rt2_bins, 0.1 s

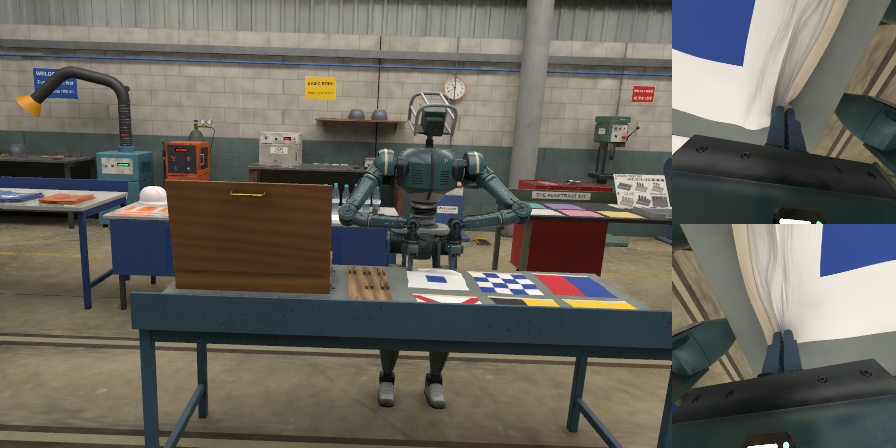R 262 -93 7, -2 0 -100, 100 0 -2, 3. L 266 97 11, 0 -1 -100, -100 0 0, 2. Base. Camera 2496 -443 663, -98 0 -20, -1 100 3

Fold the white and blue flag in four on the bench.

0 132 128 133 129 131 128 243 132 128 133 128 131 128 255 128 128 128
